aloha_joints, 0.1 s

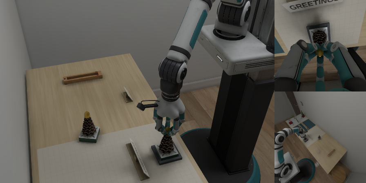R joints -42 38 96 0 46 -168, 481 382 127, 0 0 -100, -86 -51 0, 16, tips 0 -16 146, 14 -5 147, 9 12 146, -10 14 146, -16 -6 145. Torso joints 760. Base. Camera 785 1111 891, -20 -77 -60, -97 25 0
[-0.735, 0.657, 1.680, -0.001, 0.800, -2.938, 0.10, 0.000, -0.016, 0.146, 0.014, -0.005, 0.147, 0.009, 0.012, 0.146, -0.010, 0.014, 0.146, -0.016, -0.006, 0.145, 0.760, 0.000, 0.000, 0.000]

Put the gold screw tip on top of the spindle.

[-0.734, 0.661, 1.674, -0.002, 0.802, -2.939, 0.01, 0.000, -0.006, 0.141, 0.003, 0.000, 0.141, 0.000, 0.001, 0.138, -0.003, 0.002, 0.138, -0.002, -0.001, 0.138, 0.760, 0.000, 0.000, 0.000]
